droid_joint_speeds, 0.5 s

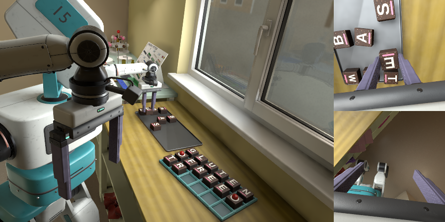R joints 155 28 -125 83 -37 102 -137, 401 -183 369, 0 0 -100, 0 -100 0, 128. L joints 88 141 -85 88 -89 94 -84, -15 705 73, 0 1 -100, -52 -85 -1, 45. Torso joints 275. Base. Camera 717 -503 726, -41 81 -42, 87 49 10

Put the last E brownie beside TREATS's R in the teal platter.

[0.00, 0.00, 0.00, 0.00, 0.00, 0.00, 0.00, 0.00, -0.01, -0.03, 0.11, 0.53, 0.09, 0.08, 0.12, 0.65, 0.000, 0.000, 0.000, 0.000]
